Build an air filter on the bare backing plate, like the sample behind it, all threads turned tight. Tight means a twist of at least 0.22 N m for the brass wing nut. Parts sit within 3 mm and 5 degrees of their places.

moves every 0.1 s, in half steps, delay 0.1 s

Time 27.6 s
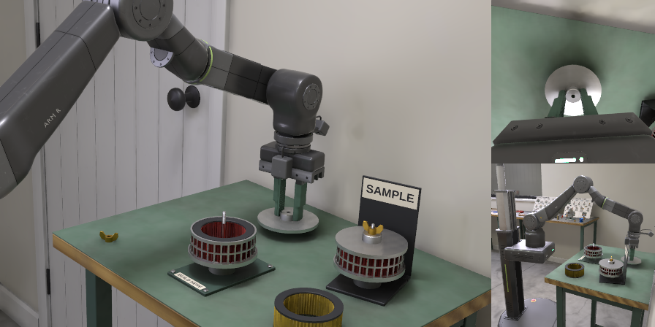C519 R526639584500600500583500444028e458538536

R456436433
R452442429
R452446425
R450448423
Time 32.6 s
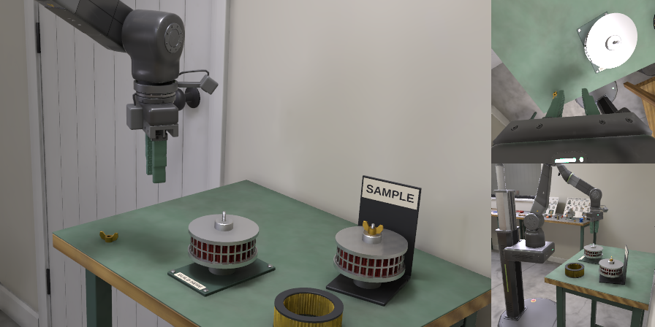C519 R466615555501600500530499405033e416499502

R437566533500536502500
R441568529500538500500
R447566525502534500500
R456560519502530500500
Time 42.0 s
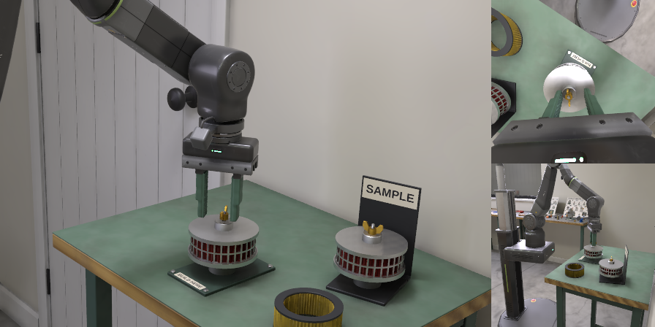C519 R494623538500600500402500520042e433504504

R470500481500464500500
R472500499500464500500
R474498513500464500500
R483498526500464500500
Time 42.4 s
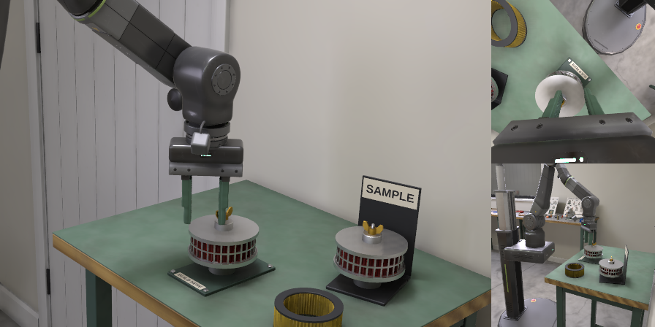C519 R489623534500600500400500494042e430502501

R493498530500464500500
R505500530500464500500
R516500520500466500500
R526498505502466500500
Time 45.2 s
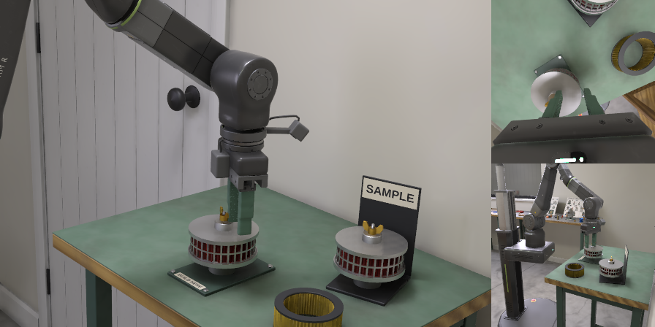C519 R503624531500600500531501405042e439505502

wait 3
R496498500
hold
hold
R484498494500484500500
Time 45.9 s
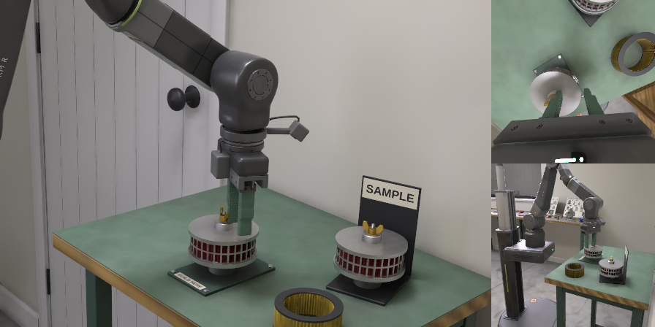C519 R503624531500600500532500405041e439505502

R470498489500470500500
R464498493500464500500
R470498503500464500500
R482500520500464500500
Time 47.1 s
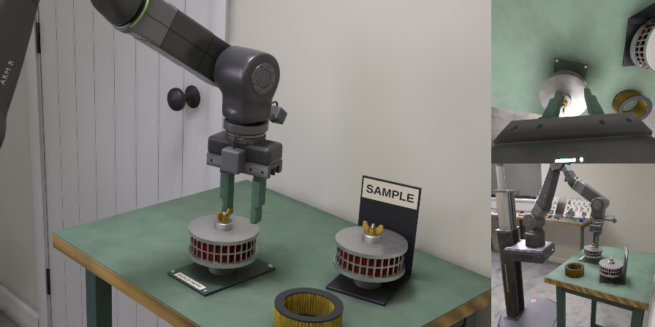C519 R505624541500600500588500452042e440508507

R511500472500466500500
R497500468500466500500
R485498468500464500500
R477498475500464500500
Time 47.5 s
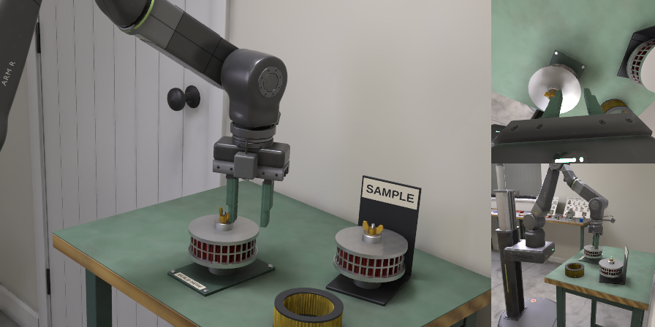C519 R507624536500600500597500477041e441508505

R472498491500464498500
R472500511500464498500
R471500523500464500500
R477498537500466502500
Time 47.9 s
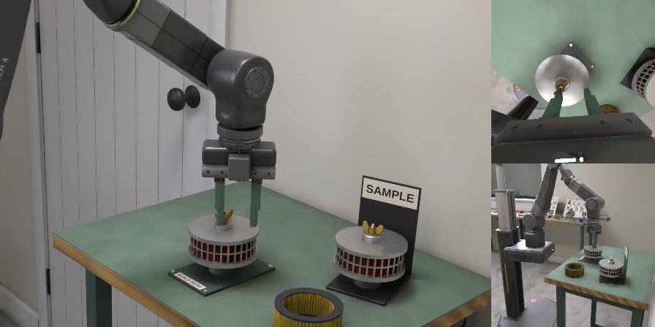C519 R502624535501600501600499504041e438506504

R485498546500466500500
R497498548500464500500
R503500536500468500500
R492500494500480500500
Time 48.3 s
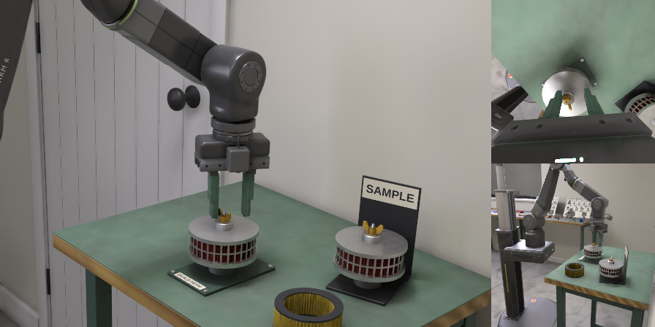C519 R500624545500600500595500530042e437507508

R479498457
R481496462
R490498486
hold
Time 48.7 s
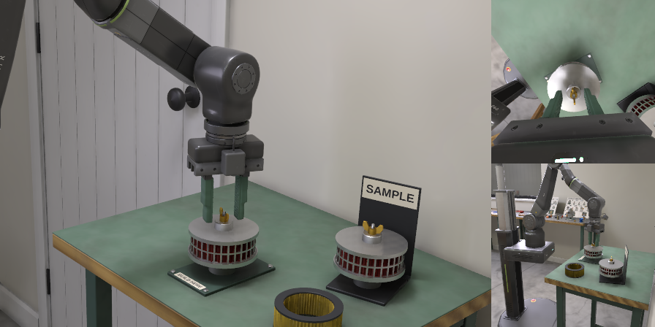C519 R497624539500600500593500536042e435505505

R500500500500500500460
R500498498500500500460
R498498498500500500460
hold
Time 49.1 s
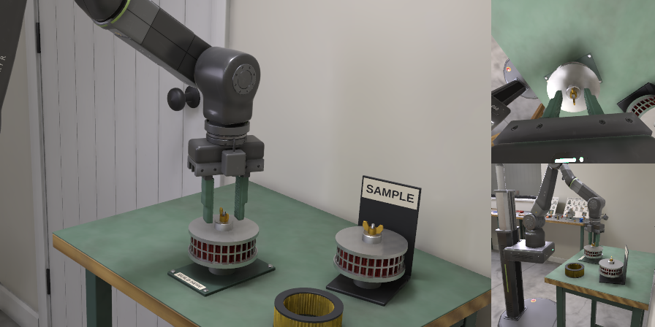C519 R497624539500600500593500535042e436505505

R498498500500500500464
hold
hold
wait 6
R496498498500540500500
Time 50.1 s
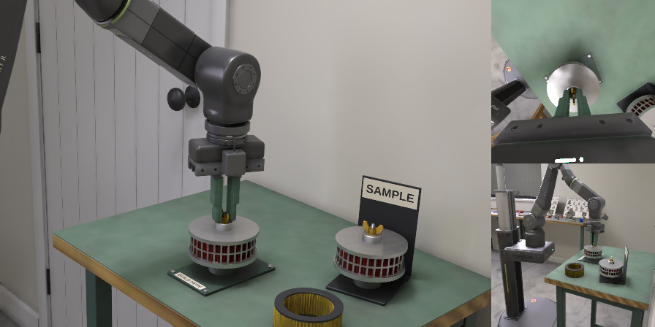C519 R497624539500600500593500536013e436505505

R496498498500578500500
R496498498500592500500
R496498498500594500500
R496498498500594500500
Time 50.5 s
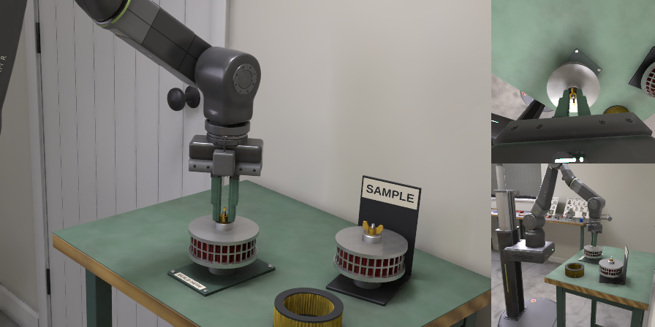C519 R497624539500600500598500483013e436505505

R496498498500594500500
R496498498500594500500
R496498498500594500500
R496498498500594500500
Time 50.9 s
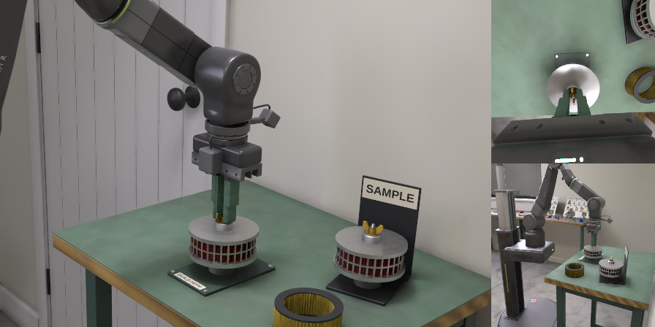C519 R497624539500600500564500423013e436505505

R496498500500592500500
R496498500500580500500
R496498500500566500500
R496498500500558500500
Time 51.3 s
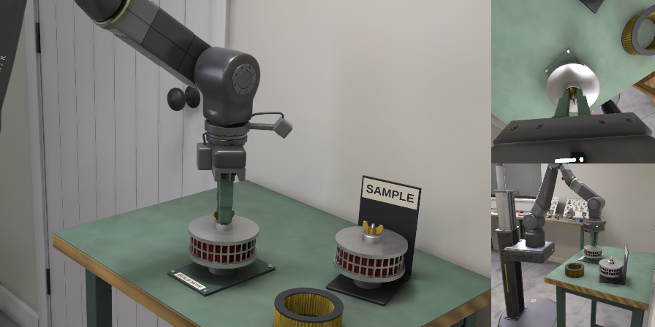C519 R497624539500600500514500401013e435505505

R498498500500556500500
R498498500502556500500
R498500500502558500500
R498500500500558500500
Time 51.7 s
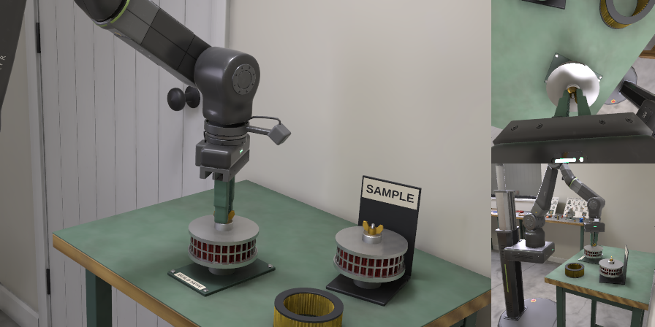C519 R497624539500600500467500406013e435505505

R498500500500558500500
R498500498500558500500
R498500498500556500500
R498498500500482500500
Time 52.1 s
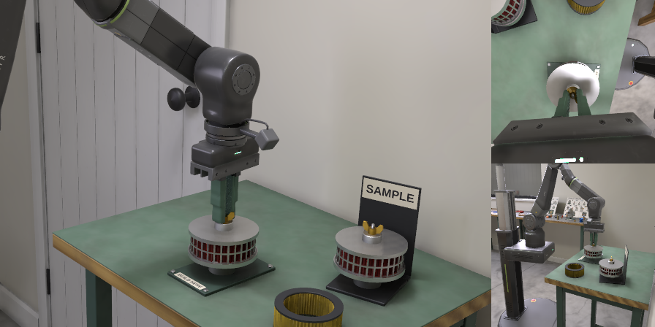C519 R497624539500600501432501427013e435505505

hold
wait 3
R498498498500498500529
R498496498
R498482498
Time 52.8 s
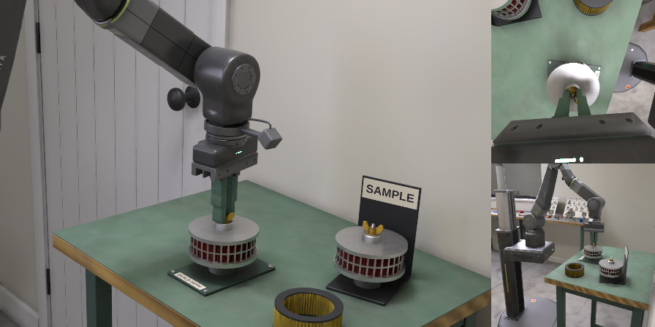C519 R497624539500600500442500419013e436505505

R498462498500500498540
R498432498500500500540
R498410500500500500540
R498406500500500500531
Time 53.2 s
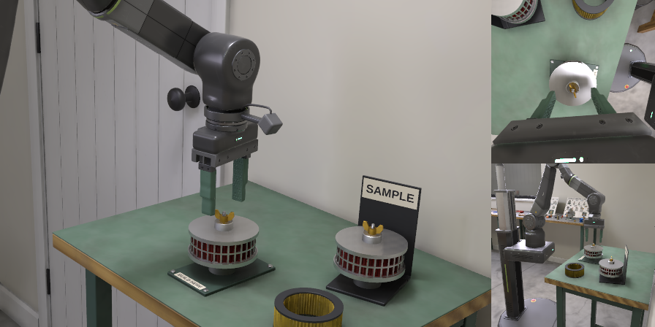C519 R497616539500600500442500419079e432503502

R498416498
R498440498
R498464500
R498484500
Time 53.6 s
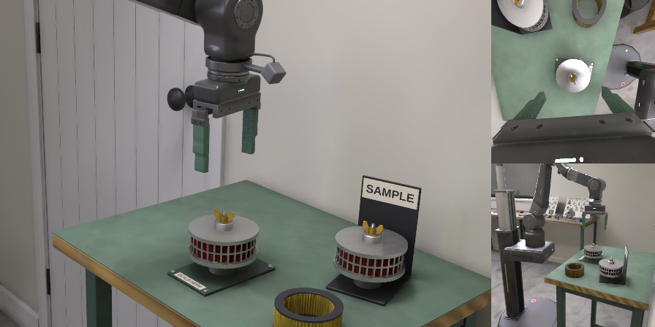C519 R497599539500600501442501419110e426499496

hold
hold
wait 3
R500500500
hold
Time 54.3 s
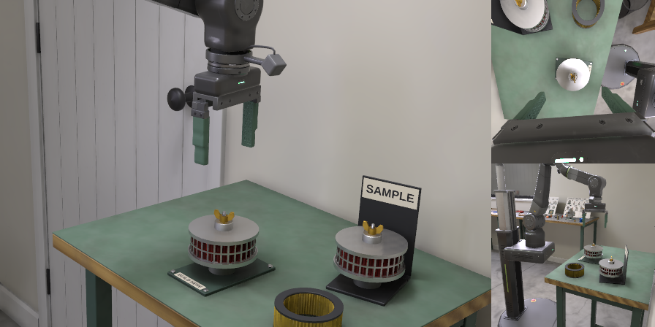C519 R497597539500600500442500419110e425499496

hold
hold
hold
hold
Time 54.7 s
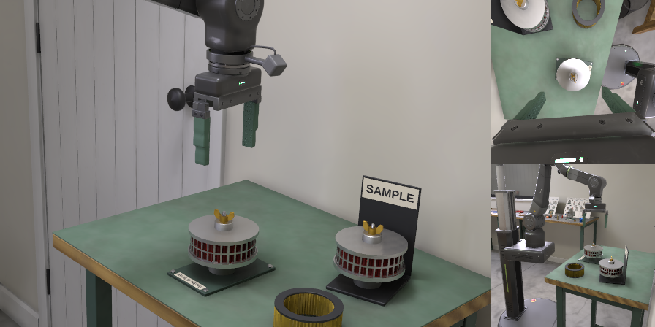C519 R497597539500600500442500419110e425499496

hold
hold
hold
hold
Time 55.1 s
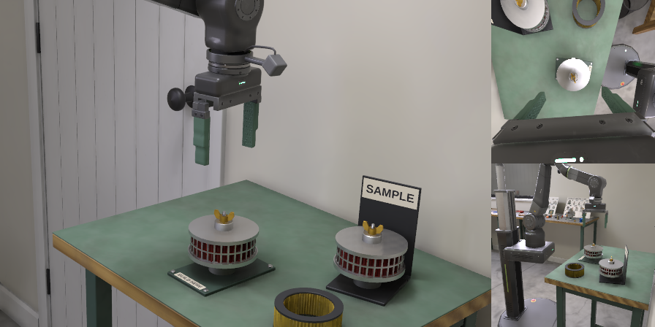C519 R497597539500600500442500419110e425499496

done
